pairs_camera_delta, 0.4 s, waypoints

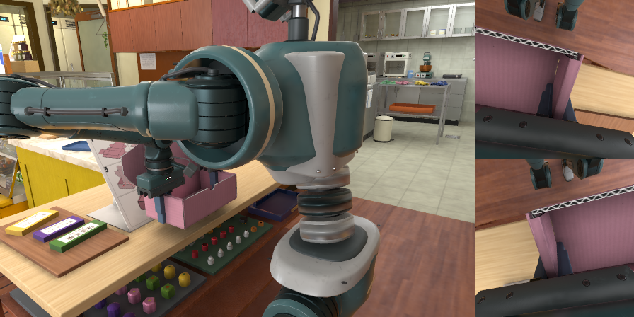R -62 92 986, 2 96 29, -57 25 -78, 9. L -182 145 822, 2 96 29, -58 25 -78, 9. Base. Camera 430, -2 -96 -29

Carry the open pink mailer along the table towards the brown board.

R: position x=-3 y=+21 z=+30 rotation rx=-0.1 ry=-1.0 rz=-0.3 grip=-3 | L: position x=-1 y=+21 z=+28 rotation rx=-0.2 ry=-0.7 rz=+0.5 grip=-3 | base forward=+0 left=+0 turn_left=+0.0
